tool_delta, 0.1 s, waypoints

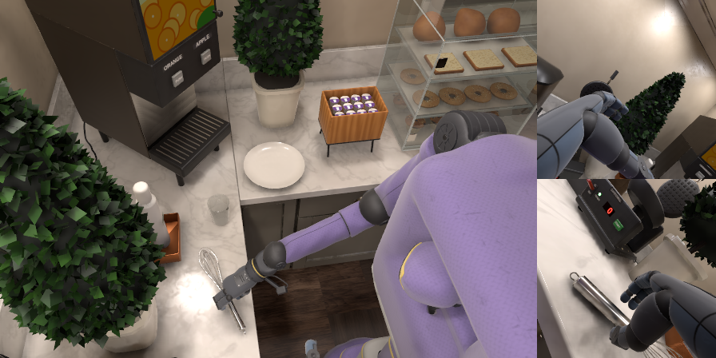R -100 1101 447, -31 95 0, -83 -27 -50, 38, tips 16 13 105, 26 67 106, 7 67 106. L 15 580 150, -33 11 94, 94 5 33, 83, tips 17 11 104, 26 -92 107, 7 -92 107. Camera 1996, 0 78 62, 100 -1 0

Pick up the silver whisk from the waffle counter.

R500501509500501500499t501500500i500500500m500500501 L500500500500500500500
